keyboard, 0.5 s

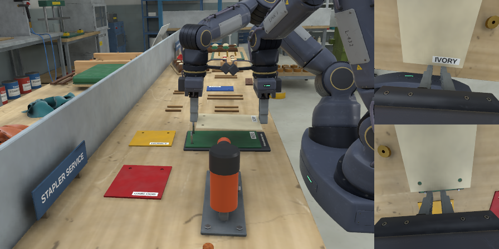R 13 314 943, -3 100 -1, -8 -1 -100, 16. L 209 318 925, 2 100 -2, 8 1 100, 17. Base. Camera 388, -1 34 94, 100 2 0

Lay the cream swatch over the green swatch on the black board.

R> a28 f8 s2 q1 x1 L> a27 f5 w2 q1 x1
